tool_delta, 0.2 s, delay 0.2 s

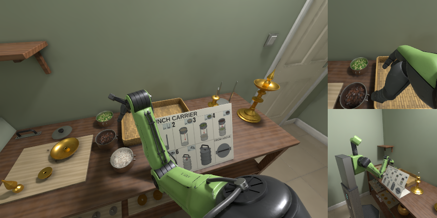R -203 413 456, -55 84 2, 2 0 100, 44, tips 15 6 124, 15 88 125, 6 44 74, -10 41 66. Base. Head -33 40. Camera 641, 0 64 77, 100 0 0

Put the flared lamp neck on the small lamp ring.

R500500500500500500499t499500500i500500500m500499499r500500499 B500500637
